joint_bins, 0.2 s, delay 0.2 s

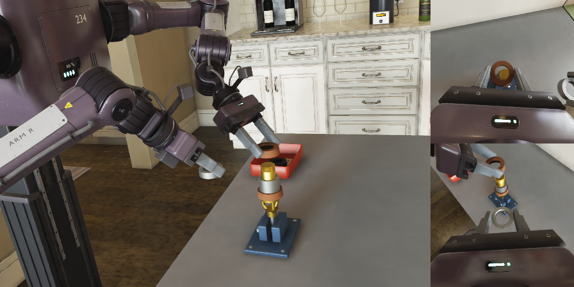R joints 33 46 -42 128 -66 -31 -98, 434 -33 234, 39 54 -74, 81 -58 0, 47. L joints 82 55 -101 125 -36 -43 -64, 510 95 224, 67 -26 -69, -37 -93 0, 52. Torso joints 796. Base. Camera 786 -729 582, -41 84 -36, 91 39 -13

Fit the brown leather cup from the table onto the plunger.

128 128 128 128 128 128 128 83 127 129 126 128 134 129 122 113 128 128 128 128
